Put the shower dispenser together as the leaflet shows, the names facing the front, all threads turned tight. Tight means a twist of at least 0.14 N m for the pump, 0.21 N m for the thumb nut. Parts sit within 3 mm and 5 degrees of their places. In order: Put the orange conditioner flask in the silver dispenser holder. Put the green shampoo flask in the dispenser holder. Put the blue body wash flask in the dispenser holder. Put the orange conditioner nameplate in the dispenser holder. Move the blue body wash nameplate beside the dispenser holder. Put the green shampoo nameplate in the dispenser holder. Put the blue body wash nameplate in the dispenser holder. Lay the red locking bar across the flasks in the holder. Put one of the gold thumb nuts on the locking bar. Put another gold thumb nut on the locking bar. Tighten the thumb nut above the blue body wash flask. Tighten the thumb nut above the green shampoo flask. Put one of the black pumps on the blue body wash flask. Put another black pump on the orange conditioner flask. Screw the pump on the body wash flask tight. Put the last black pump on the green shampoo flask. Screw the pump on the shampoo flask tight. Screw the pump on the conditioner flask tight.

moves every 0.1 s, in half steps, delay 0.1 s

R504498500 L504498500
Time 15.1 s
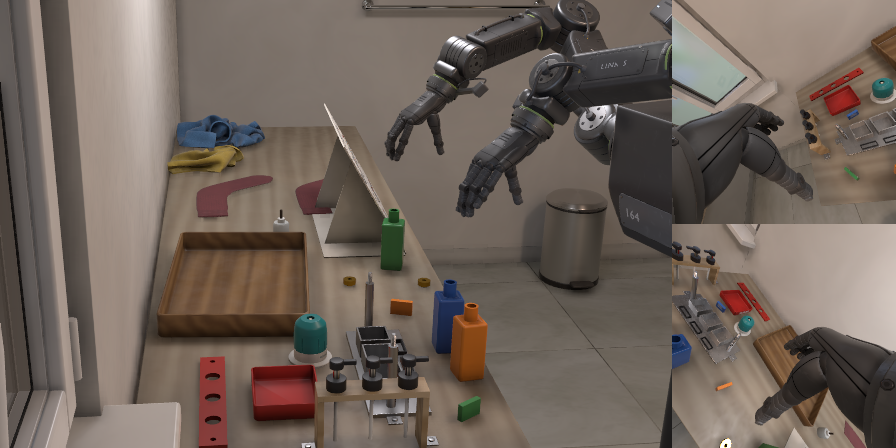C520 R542627691500600500409500458081t513490603i518589604m503590605r489590602l476588586e623573745 L560616587500600500590500543080t513510603i518411604m503410605r489410602l476412586e635557545

B502499495
B507498481
B515495463
B521493448
B525491438
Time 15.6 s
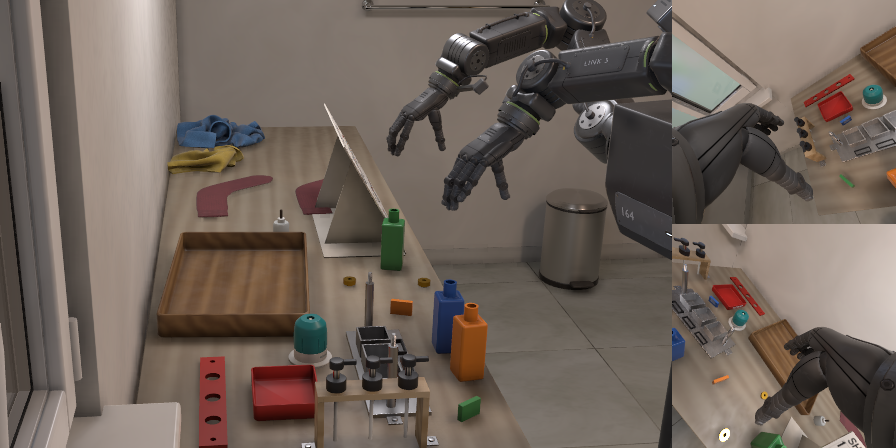C520 R543626700500600500407500464081t513490603i518589604m503590605r489590602l476588586e626573747 L553615594500600500593500536080t513510603i518411604m503410605r489410602l476412586e627557546

L496502501 B526490435
B524490437
B520492446
B515495461
B509497479
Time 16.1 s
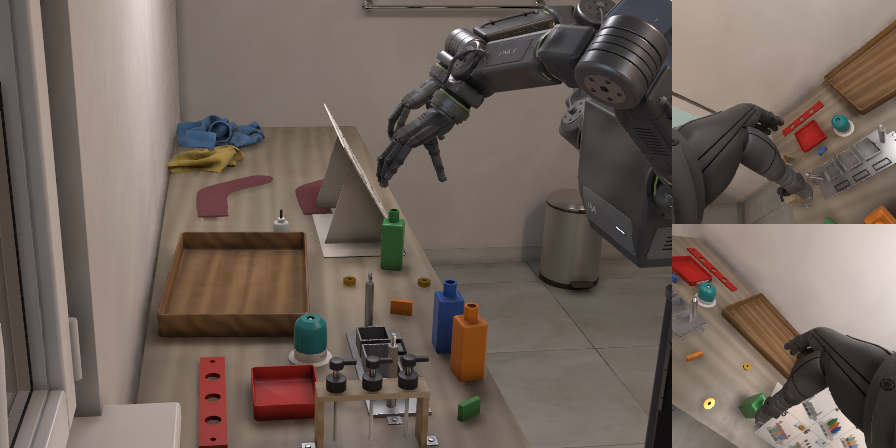C520 R544627724500600500401500484081t513490603i518589604m503590605r489590602l476588586e638573753 L533616618501600500599499517080t513510603i518411604m503410605r489410602l476412586e595557557

hold
hold
hold
hold
hold
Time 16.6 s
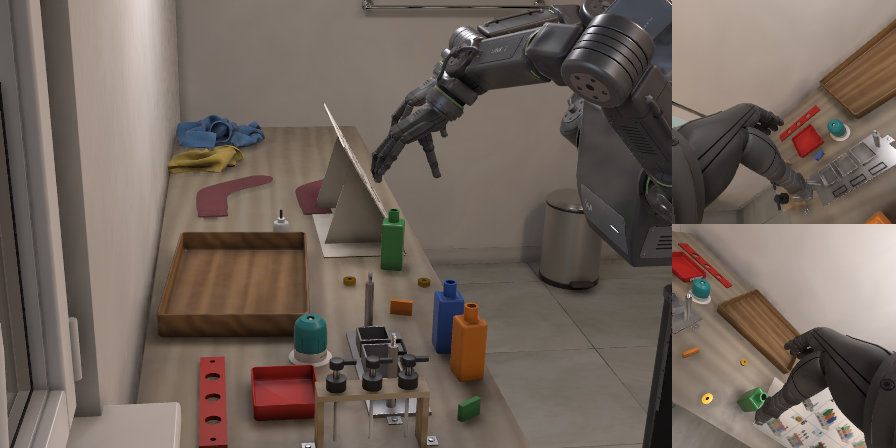C520 R546626727500600500401500487081t513490603i518589604m503590605r489590602l476588586e639573753 L531616622500600500599500513080t513510603i518411604m503410605r489410602l476412586e590557559

hold
R501498497
hold
hold
hold
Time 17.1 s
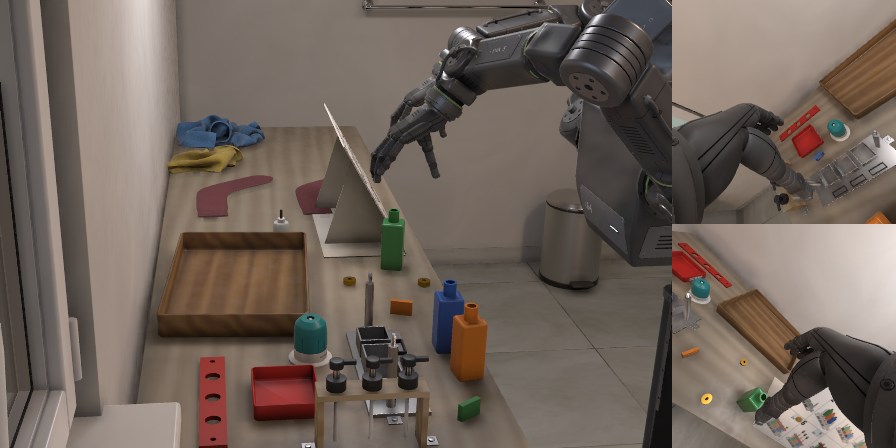C520 R545627727500600500401500487081t513490603i518589604m503590605r489590602l476588586e639573753 L531616622500600500599500513080t513510603i518411604m503410605r489410602l476412586e590557559

hold
E503501
E521505
E550512
E577518
E589521
E578519
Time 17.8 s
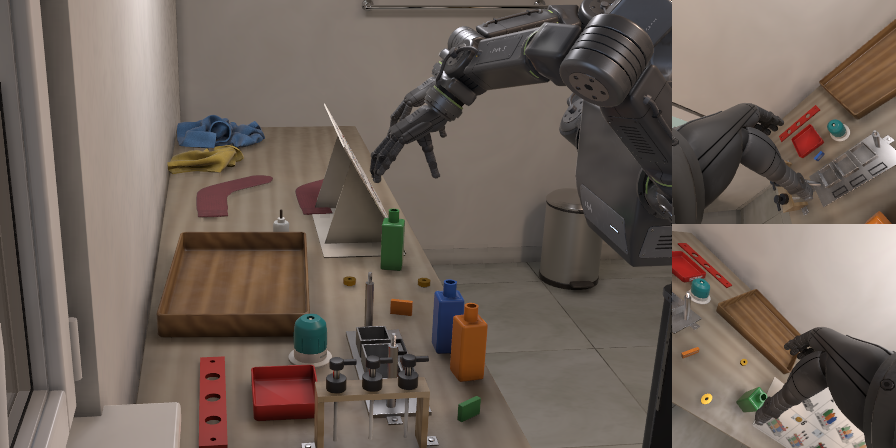C520 R545627727500600500401500487081t513490603i518589604m503590605r489590602l476588586e639573753 L531616622500600500599500513080t513510603i518411604m503410605r489410602l476412586e590557559

hold
hold
hold
hold
hold
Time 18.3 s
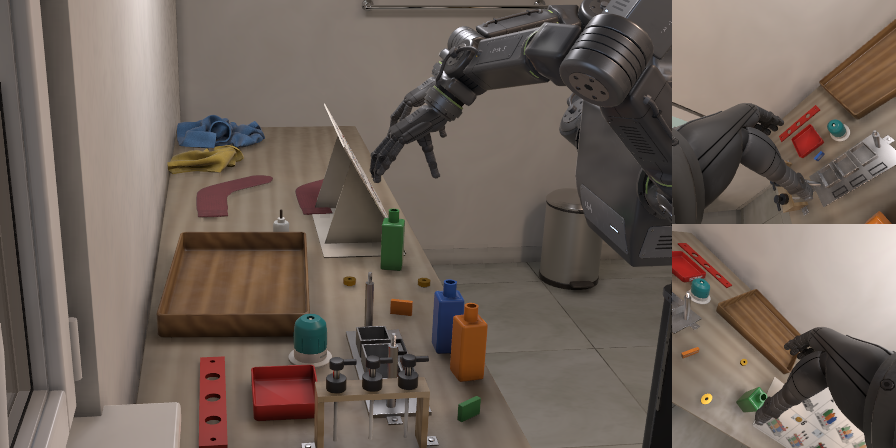C520 R545627727500600500401500487081t513490603i518589604m503590605r489590602l476588586e639573753 L531616622500600500599500513080t513510603i518411604m503410605r489410602l476412586e590557559

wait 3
Lr500503501
Li501500500m501500500r500520500l501510505
Li502500500r501549484l504536503
Lm502500500r502550462l506553484
Lr502530458l504540461
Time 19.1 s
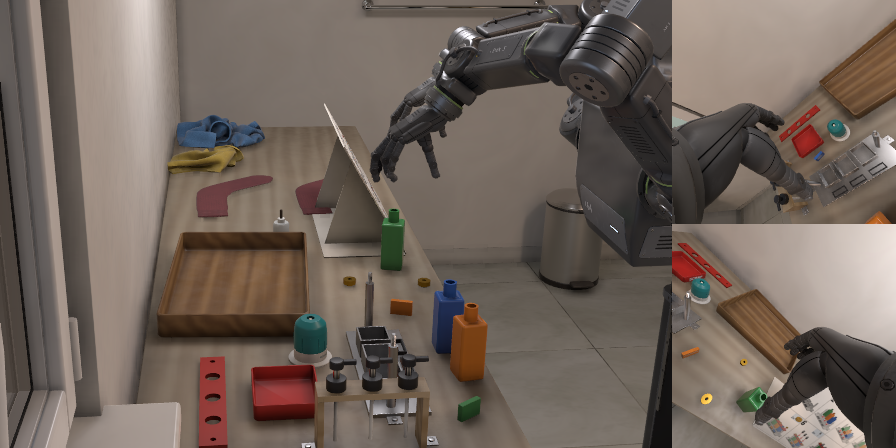C520 R545627727500600500401500487081t513490603i518589604m503590605r489590602l476588586e639573753 L531616622500600500599500513080t513510603i519411604m504410605r490449594l479439592e590557559

Ll502516464
Ll500500481
Lr500500495l501500495
Ll500500498
Rr500497501 Lr500500498
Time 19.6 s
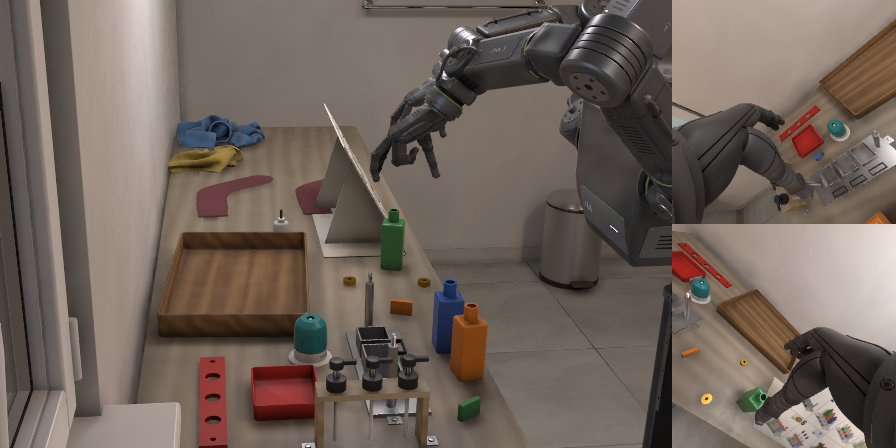C520 R545627727500600500401500487081t513490603i518589604m503590605r489590602l476588586e639573753 L531616622500600500599500513080t513511603i520411604m506410605r492467557l482467551e590557559

Ri501500500m501500500r500480500l501490505 Ll500500499
Ri502500500r501451484l504464503
Rm502500500r502450462l506447484
Rr502470459l504459462
Rr501492474l501483464
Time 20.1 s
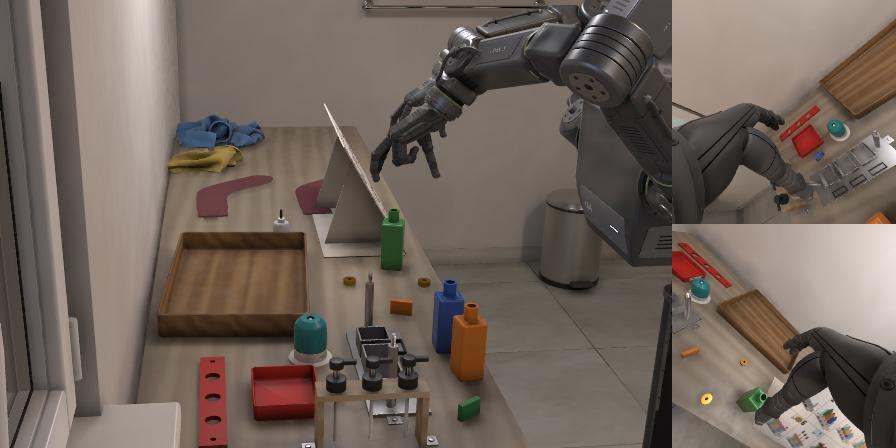C520 R545627727500600500401500487081t513490603i520589604m505590605r491536576l481539580e639573753 L531616622500600500599500513080t513511603i520411604m506410605r492467556l482467550e590557559

Rl500500480
Rr500500495l501501493
R500506502500502500500t500504501i500493501m500496500r500501496 L508508498500506500500t500496501i500507501m500504500
R494534514500506500500t500509501i500492501m500491500 L524534498500528500500t500491501i500508501m500509500
R486566528500512500500i500493500m500490500 L544566498500552500500i500507500m500505500
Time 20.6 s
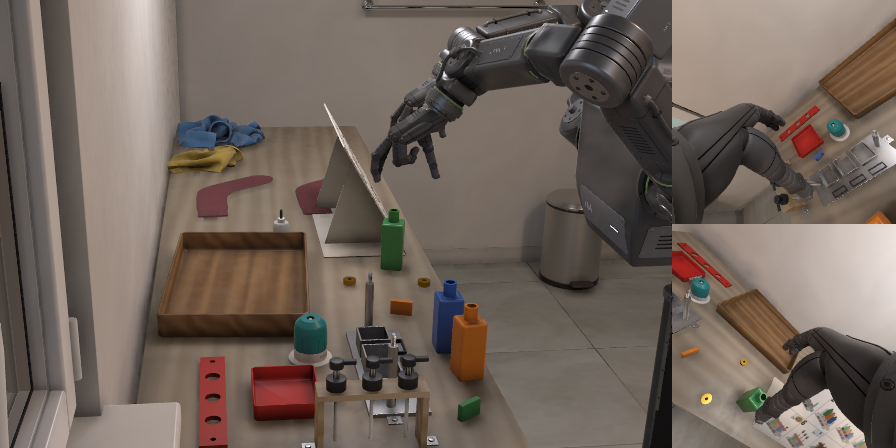C520 R545627728500600500401500488081t513492604i520584605m505587605r491534557l482532550e639573753 L531616622500600500599500511080t513508604i520416605m505413605r492467556l482467550e590557559

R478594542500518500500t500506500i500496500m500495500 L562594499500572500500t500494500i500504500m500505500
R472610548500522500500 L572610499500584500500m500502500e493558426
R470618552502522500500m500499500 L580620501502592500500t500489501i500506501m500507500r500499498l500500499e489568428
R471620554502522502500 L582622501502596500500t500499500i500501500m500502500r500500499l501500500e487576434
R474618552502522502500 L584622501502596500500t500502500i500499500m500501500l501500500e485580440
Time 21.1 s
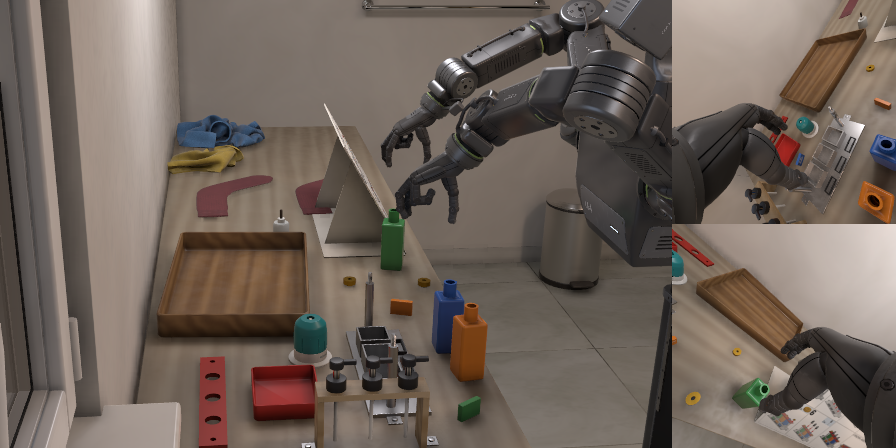C520 R540644735501600499400501499067t513500604i520579605m505580605r491534556l482532550e631575756 L541633622500600499594500467064t513498605i520422606m505421605r492466555l482467550e588566547

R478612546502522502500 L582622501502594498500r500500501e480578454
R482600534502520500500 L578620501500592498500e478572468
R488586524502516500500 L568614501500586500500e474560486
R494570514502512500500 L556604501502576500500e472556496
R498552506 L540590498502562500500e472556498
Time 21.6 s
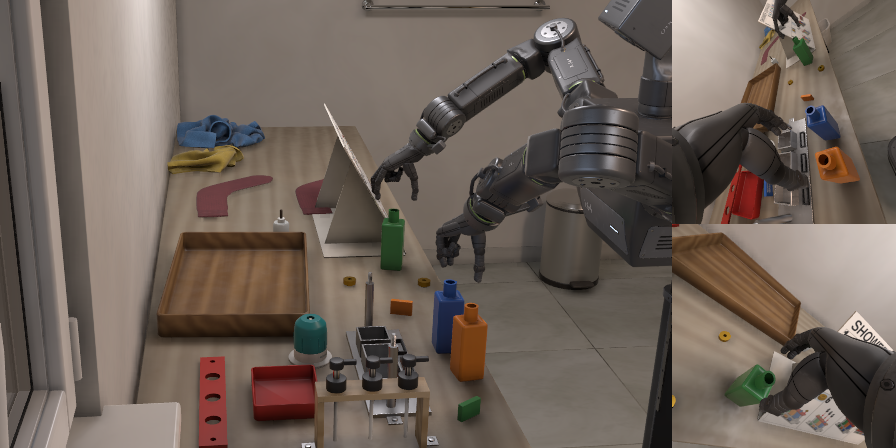C520 R535667744501600500401501513066t513500604i520579605m505579605r491534556l482532550e622586761 L558660623500600499551500414065t513500605i520422606m505422605r492466556l483467550e584580538

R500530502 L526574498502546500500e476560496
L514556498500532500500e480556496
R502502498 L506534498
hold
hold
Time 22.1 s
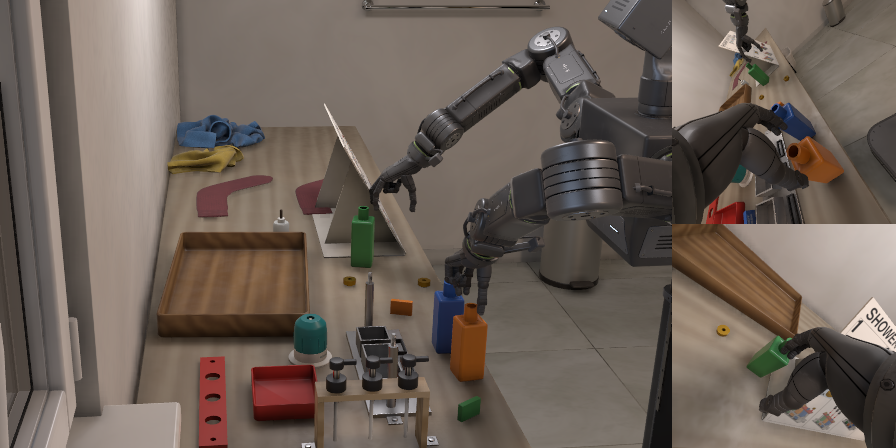C520 R535673745500600501401500516066t513500604i520579605m505579605r491534556l482532550e620591763 L561672623500600500526500403065t513500605i520422606m505422605r492466556l483467550e580591537

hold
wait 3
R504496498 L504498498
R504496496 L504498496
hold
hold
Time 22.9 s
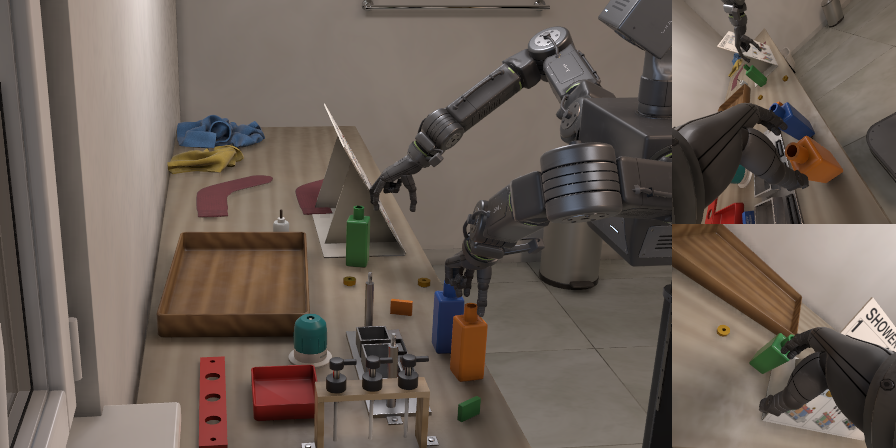C520 R535673745500600500401500516066t513500604i520579605m505579605r491534556l482532550e620591763 L562673623500600500526500403065t513500605i520422606m505422605r492466556l483467550e580592537

hold
R478484502508502500500 L504524498m500501500
R454472504518502498500 L504550498t500496500i500504500m500505500
R430476503526504496500 L502564498
R420490505530502494500 L502560498t500496500i500504500m500505500
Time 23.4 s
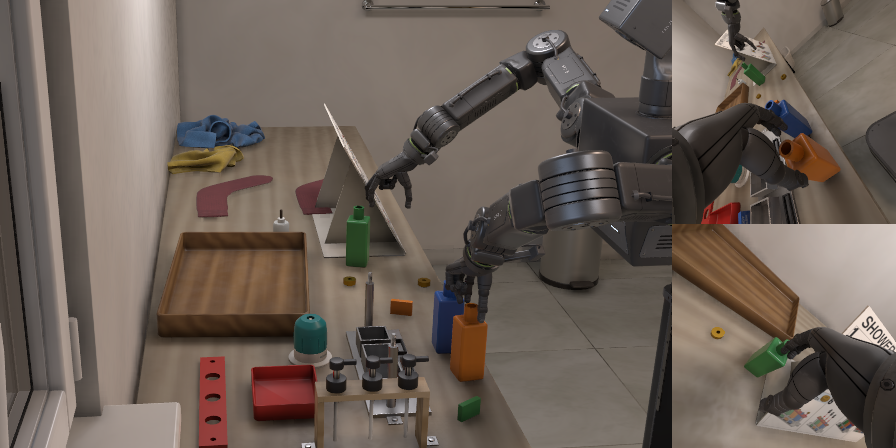C520 R531670745501600506401500516066t513500604i520579605m505579605r491534556l482532550e618593763 L562677623500600500526500403061t513498605i520424606m505425605r492466556l483467550e579594537

R422502507530504496500 L502540498t500496500i500504500m500505500
R434508509526502496500 L502524500t500496500i500504500m500505500
R454514510520502498500 Lt500496500i500504500m500505500
R470516506514502498500 Lt500496500i500504500m500505500
R484512502 L504500498t500496500i500504500m500499500
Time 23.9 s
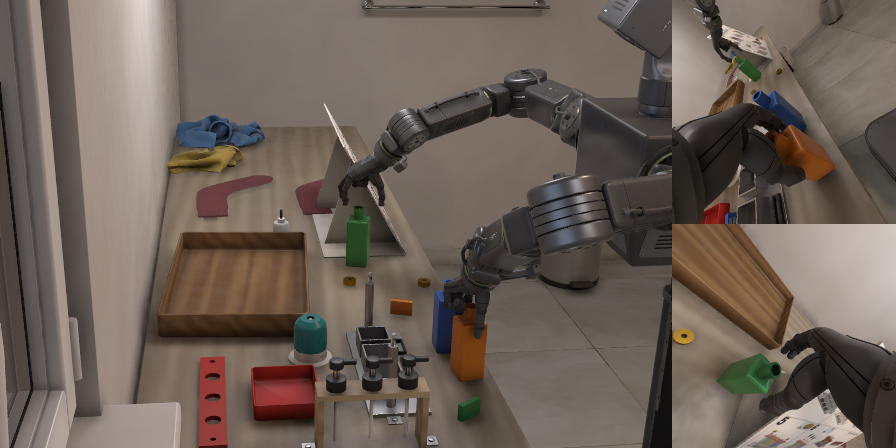C520 R517671748505597523402500518066t513500604i520579605m505579605r491534556l482532550e607612764 L562684623500600500526500403049t513492605i520430606m505431605r492466556l483467550e577602537

R494506500 Lt500496500i500504500m500498500
Lt500501500i500501500
Lt500490499i500505499m500507499r500500499l500500499
L502494498t501479496i499511498m500513497r500500497l500500498
L500488498t503470493i499515498m499516496
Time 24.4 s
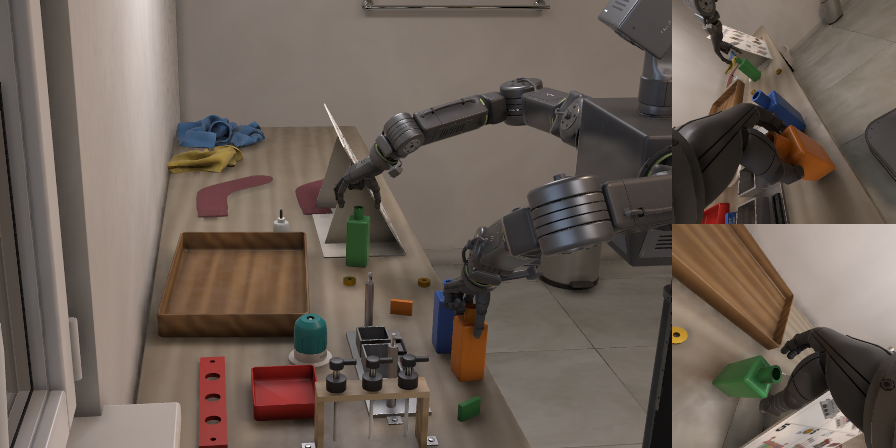C520 R516672748505597525402500519066t513500604i520579605m505579605r491534556l482532550e605617763 L562684623500600500526500403044t512489605i520433605m505432605r492466555l483467550e577602537

L492464498502502502500m499514496r500500498l500500498
L480440498502504504500t503469492i499517497m499516496r500500498l501500498e512458496
L448428498504508506500m500516496r500500498e514470490
L418426497506510508500r500500498l500500498e510488492
L392436495508512510500e502508496
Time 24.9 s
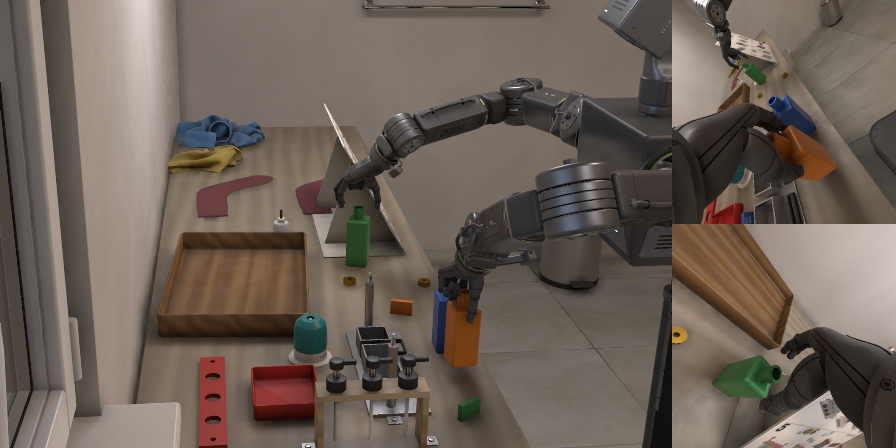C520 R516672748505597525402500518066t513500604i520579605m505579605r491534556l482532550e605617763 L557675623498600501523501403042t513489605i520434605m505434605r492466551l483467546e579597536

L380444495510514512500i499516497r500500498l500500498e492526504
L382456495510512510500
R502498498 L390466495508512510500
L408488495506510510500r500499498l500499499
L428508495506508508500
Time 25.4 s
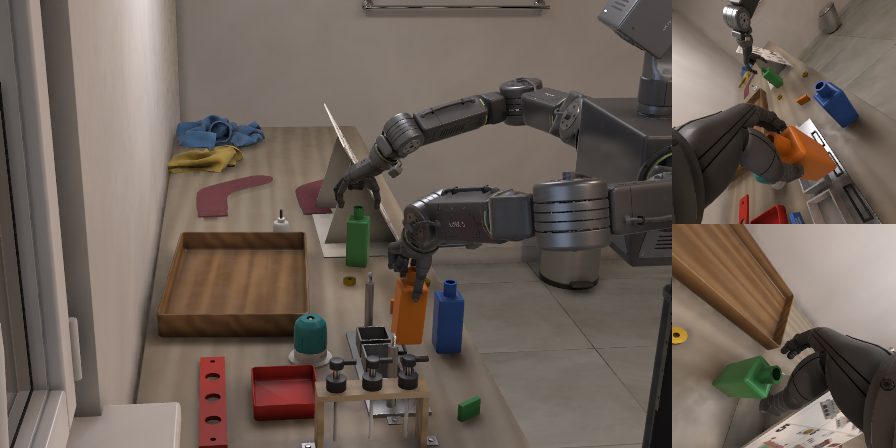C520 R515673748505597525402500518066t513500604i520579605m505579605r491534556l482532550e605617763 L533666622492599507515508401042t513489605i520434605m506434605r492467549l482467544e578602536

L454524498
L478532498504502504500
L494524498
Lr499499499l500499499
L502504498500500502500
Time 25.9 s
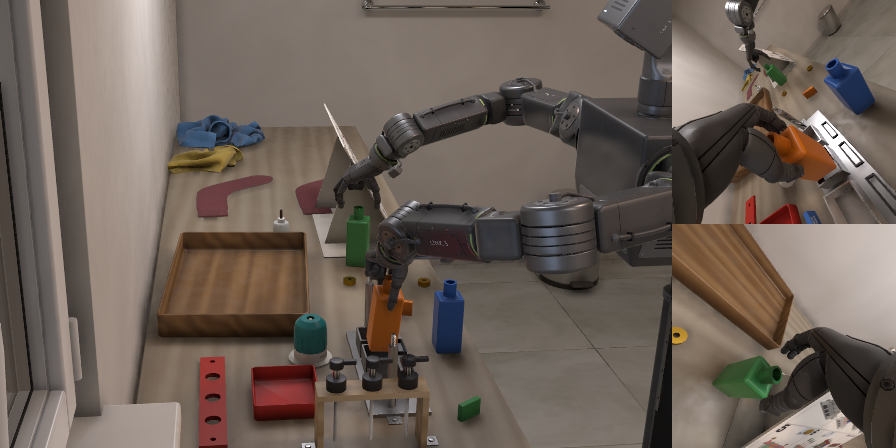C520 R515673748505597525402500518066t513500604i520579605m505579605r491534556l482532550e605617763 L525671622489599510512511401042t513489605i520434605m506434605r492466548l482466543e575610539

hold
hold
hold
hold
R504524500t500506500i500495500m500495500 L504498502498498504500
R504548500 L504500502498498506500
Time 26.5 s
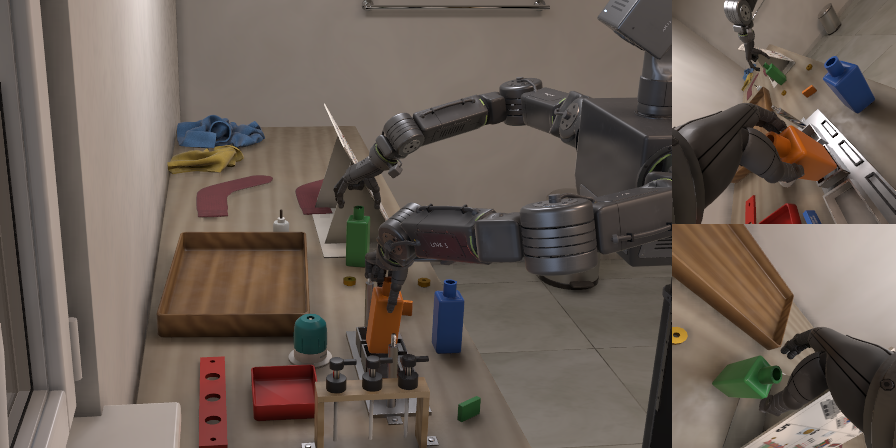C520 R515673748505597525402500518066t513500604i520579605m505579605r491534556l482532550e605617763 L525671622489599509512511401042t513489605i520434605m506434605r491465547l482465543e575610539

R504562500t500506500i500495500m500495500 L504504502498498506500e496490506
R502556500t500506500i500495500m500495500 L504506500e496494506
R502538500502502502500t500505500i500495500m500495500 L506506498
R504522498t500505500i500495500m500495500 L506506496
R504510498t500505500i500495500m500495500 L500510498496500496500
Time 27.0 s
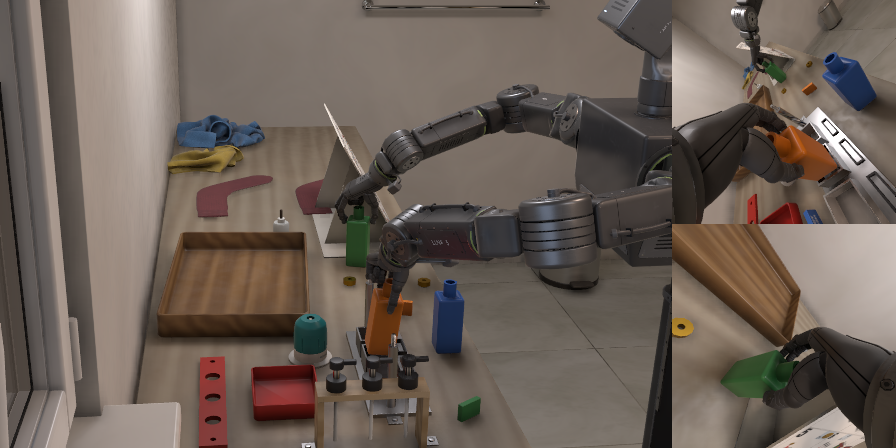C520 R515682749505597525402500519049t513509604i520570605m505571605r491534555l482532550e604621762 L525672622486599508512510401042t513489605i520434605m506434605r491465547l482465543e575609539

Rt500499500i500495500m500495500 L492518506492500490500
Rt500505500i500498500m500498500 L486528512488500484500
Rt501517498i500493499m500493498r500500499l500501499 L484536516486500482500
Rt502528494i499487498m500488497r500500498l500500498 L486538512488500486500
Rt502531492i499486497m499486496r500500498l501500498 L492534508490500490500
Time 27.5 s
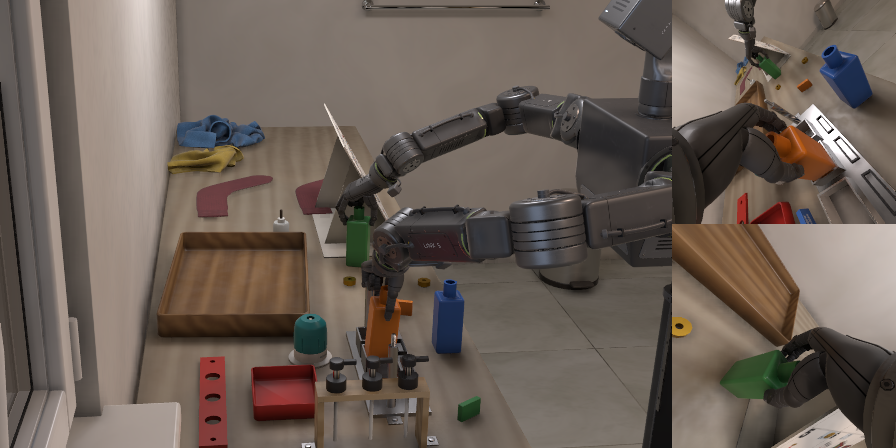C520 R515683749504596526402499519044t513511604i520567605m505567605r491535553l482533550e604622762 L524677623493600503513504401042t513489605i520434605m506434605r491465547l482465543e572611544

R504502498t502532491i499485497m499485496r500500498l501500498 L496524504
R504494496r500500498l501500498
R504466490l500500498 L500502498
R504436478500498500500r500500498l500500498
R507412446498494502500
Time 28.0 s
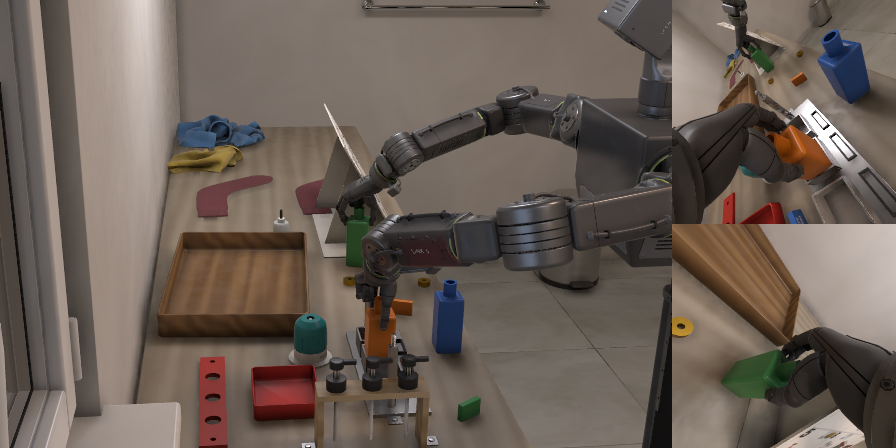C520 R515683749505597526402500519042t512512604i520567605m505567605r491535551l483533547e604621762 L523682625498600499513499401042t513489605i520434605m506434605r491465547l482465543e569613548

R509408412498488504500
R509420382496486506500r500501498l500501498
R509438366496484506500
R509452366494484506500
R509460370494486506500e444528475
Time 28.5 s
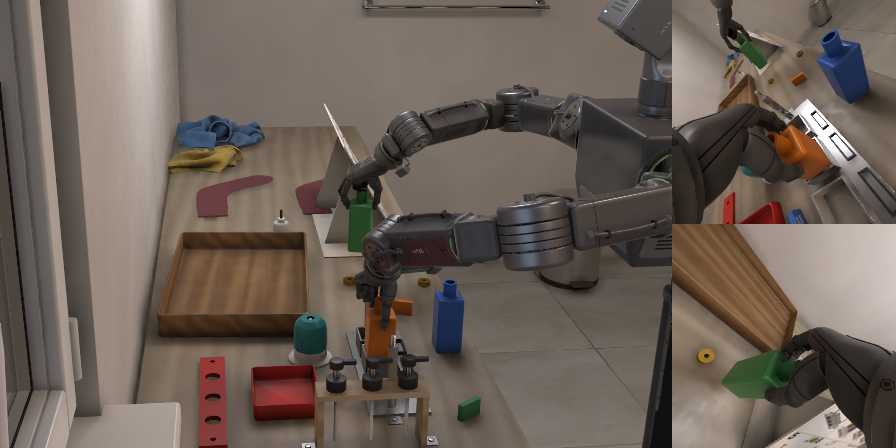C520 R516667732501597524401497513042t512512604i520567605m505567605r492536548l482534544e602622762 L523682624498600499513499401042t513489605i520434605m506434605r491465547l482465543e569613548

R509464376496486504500e436488477
R509464380496486504500e430452477
R511464384496486504500e428430475
R511462378494486504500e422420467
R513458370494486506500e416410455 Le498502502
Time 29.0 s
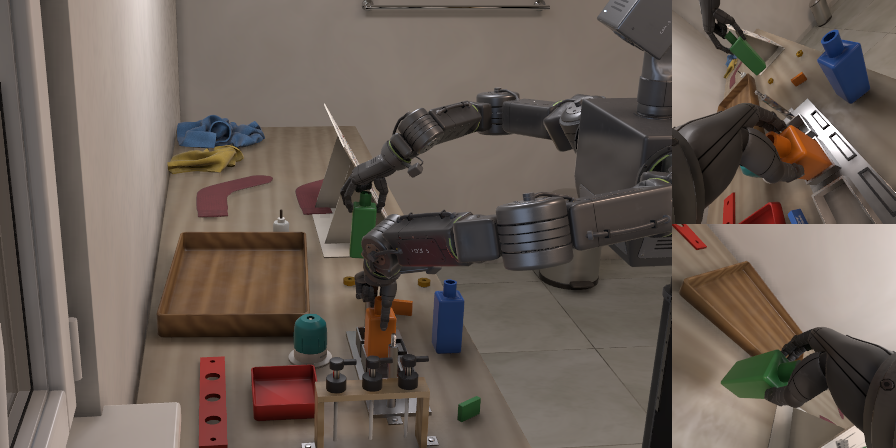C520 R517660707495598521400495503042t512512604i520567605m505567605r492536547l482534543e590621757 L523682624498600499513499401042t513489605i520434605m506434605r491465547l482465543e569613548

R513452364496486506500e413404443
R515450362496484506500e413406429 Le498498502
R515448360496486506500e417406421
R515446360494486504500t504531491i498484497r500500499l500501500e423408407
R515450370e433406401
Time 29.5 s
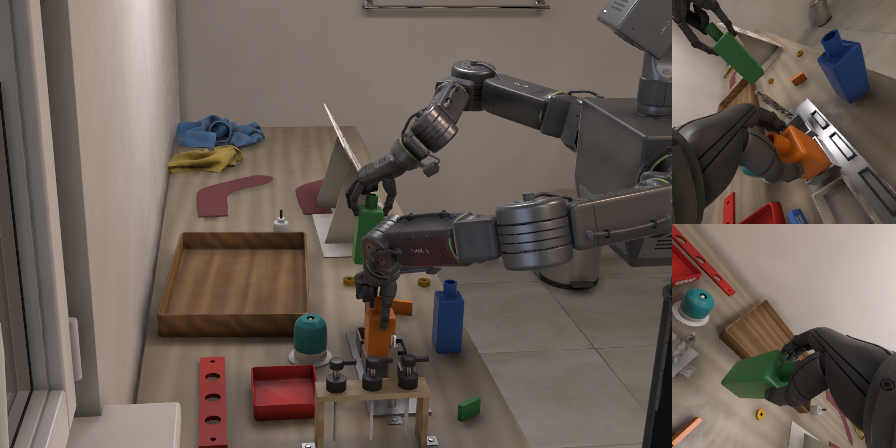C520 R519652680490598517401491493042t512512604i520567605m505567605r492536547l482534543e573603746 L523682624498600499513499401042t513489605i520434605m506434605r491465547l482465543e569613548

R513454384498494502500e447406401
R513464410e463418412
R509472434e479432430
R508482460t501531491e490454454
hold
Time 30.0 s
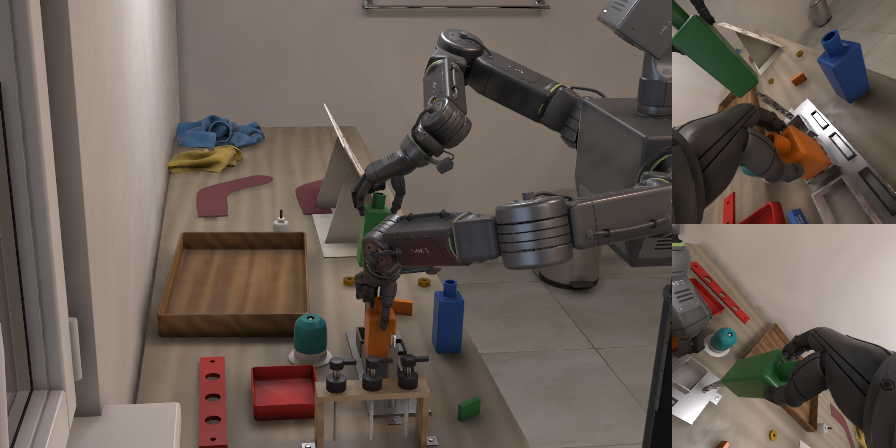C520 R521645659488598515401489489042t514512605i519567605m505567605r492536547l482535543e563586728 L523682624498600499513499401042t513489605i520434605m506434605r491465547l482465543e569612548

hold
R502496498
hold
hold
Lt504469491i498516497r500499500
hold
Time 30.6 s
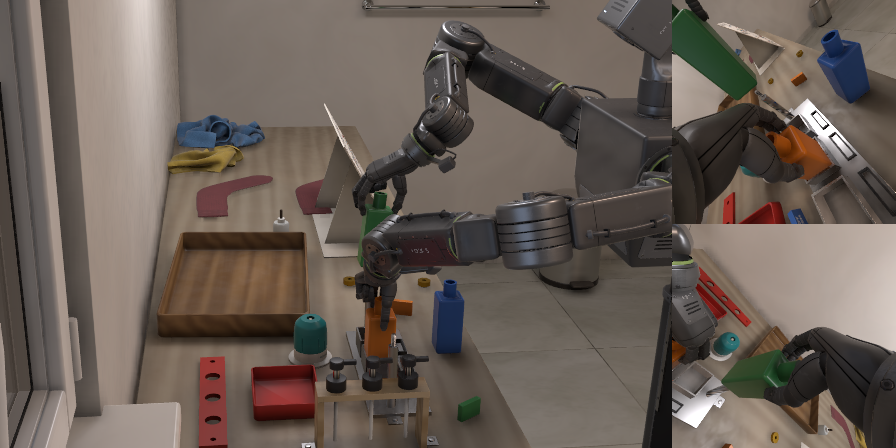C520 R521643656488598515401489489042t514512604i519567605m505567605r492536547l482535543e562583725 L523682624498600499513499401042t513489605i520434605m506434605r491465547l482465543e569612548

R504498500t500531491
hold
R504498500
hold
hold
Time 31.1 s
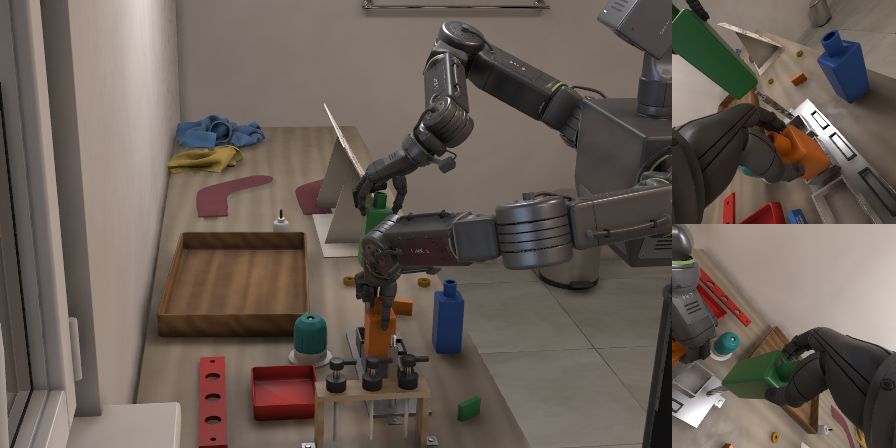C520 R522643656488598515401489489042t512512604i519567605m505567605r492536547l482535543e562583725 L523682624498600499513499401042t514488605i520434605m506434605r491464547l482465543e569612548

L504498500t501482497i499509499m500509498
Lt500498500i500501500m500501500
Lt500501500i500499500m500499500
Lt500501500i500498500m500499500
Lt501501500i500498500m500498500
Lt501502500i500498500m500498500
L502500500t500508500i500493500m500493500r500501502l500501502
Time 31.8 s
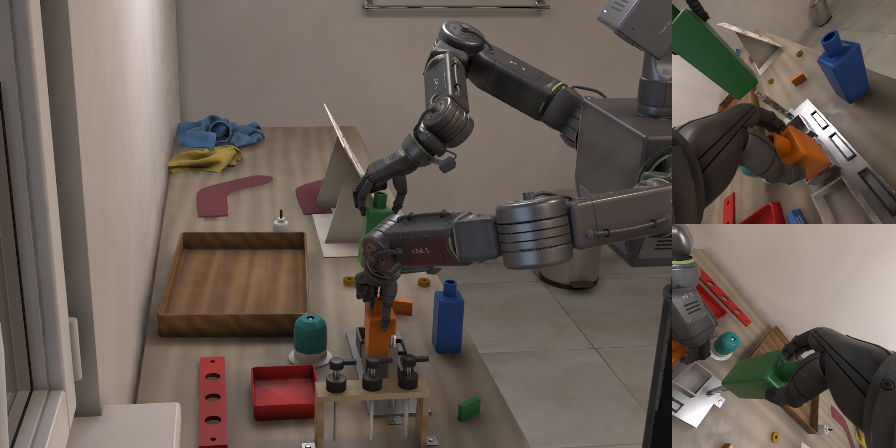C520 R522643656488598515401489489042t512512604i519567605m505567605r492536547l482535543e562583725 L523682624498600499513499401047t514491605i520431605m506432606r491464547l482465543e569612548

L502494500t499508500i500492500m500492500r500502505l500501504
L502466500t499505500i500495500r500500504
L504430496500498500500t499501500r500500502
L510404478500490500500r500500502l501501503e520442470
R504496496 L520398452500482500500e536432450
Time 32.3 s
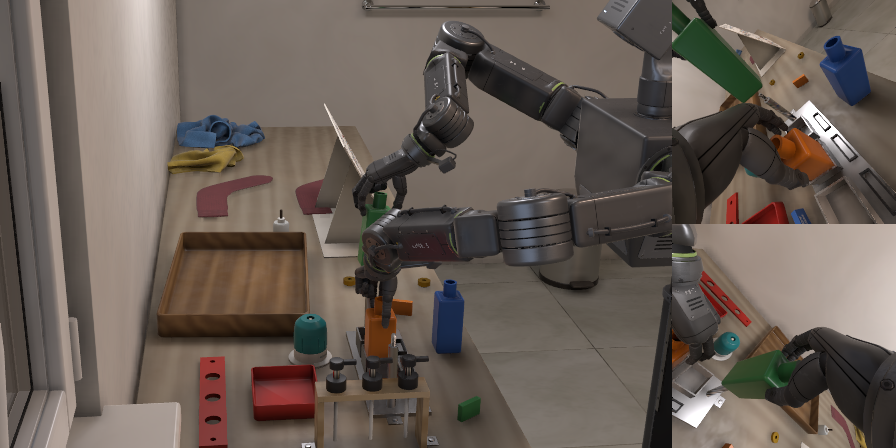C520 R522643656488598515401489489042t512512604i519567605m505567605r492536547l482535543e562583725 L523678624498600499513499401063t513499605i520424606m506423606r491465551l481466546e570610547

R514494468e492476466 L533414420502474500500r500500502e557436427
R527492436e489450426 L545436396502470498500r500500502l500500502e577452411
R539488402e491422384 L551454378502468498500e591466403
R547488382e501410356 L553464368502468498500e601478403
R547492374e516408338 L555468367500468498500r500501501
